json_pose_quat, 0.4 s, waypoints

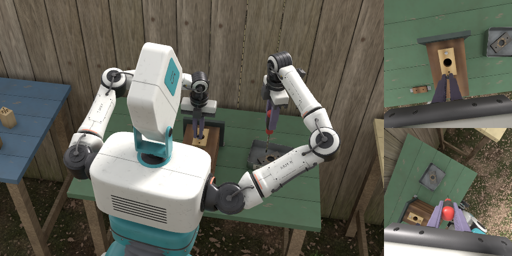R 440 -290 363, 0 -1 -100, -89 -46 0, 29. L 476 -16 192, -1 0 -100, 14 -99 0, 10. Base. Camera -804 -384 1489, 69 21 -69, 30 -95 0
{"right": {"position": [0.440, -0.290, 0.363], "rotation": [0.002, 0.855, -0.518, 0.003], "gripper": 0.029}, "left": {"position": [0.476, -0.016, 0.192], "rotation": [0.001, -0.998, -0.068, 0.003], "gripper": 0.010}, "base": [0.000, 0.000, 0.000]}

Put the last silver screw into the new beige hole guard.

{"right": {"gripper": 0.000}, "left": {"position": [0.480, -0.019, 0.177], "rotation": [-0.002, -0.998, -0.068, 0.000], "gripper": 0.000}}
